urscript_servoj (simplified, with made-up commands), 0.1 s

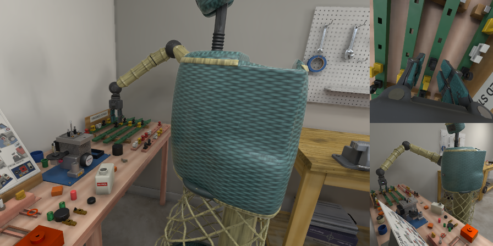R joints 121 32 28 89 -55 -52 -73, 827 -321 94, 0 0 -100, 98 21 0, 40. Torso joints 654. Base. Camera -151 749 529, 36 -88 -29, -91 -40 7
servoj([2.1184, 0.5594, 0.4809, 1.5526, -0.9633, -0.9003, -1.2719])
rq_move(163)
set_torso([0.654])
set_base([0.000, 0.000, 0.0000])

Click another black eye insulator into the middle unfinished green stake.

servoj([2.1969, 0.5766, 0.4513, 1.6723, -0.9879, -0.8837, -1.2085])
